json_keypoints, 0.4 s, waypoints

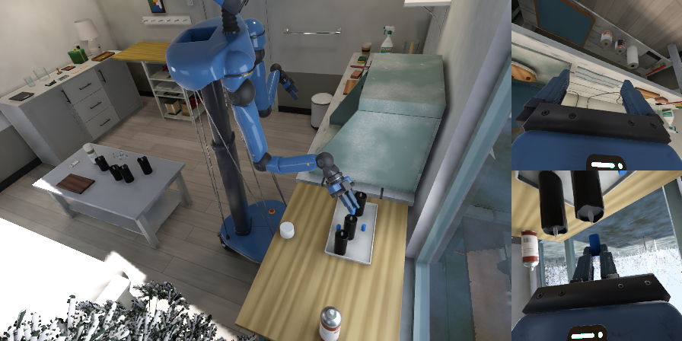R 524 -488 1061, 49 -61 -62, 77 63 0, 17. L 288 541 1050, 57 0 -82, 0 100 0, 94. Base. Camera 318 -1286 1993, -16 73 -66, 99 11 -12
{"right": {"points": [465.2, -415.4, 1136.1, 510.1, -499.8, 1061.3, 538.6, -476.5, 1061.2]}, "left": {"points": [220.1, 541.2, 1149.3, 288.1, 598.0, 1050.3, 288.1, 484.0, 1050.5]}, "base": [0.0, 0.0, 0.000]}

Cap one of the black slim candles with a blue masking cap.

{"right": {"points": [465.2, -415.4, 1136.1, 513.0, -497.5, 1061.3, 535.7, -478.9, 1061.2]}, "left": {"points": [220.1, 541.3, 1149.3, 288.1, 598.0, 1050.3, 288.0, 484.0, 1050.5]}, "base": [-0.1, 0.0, 0.000]}
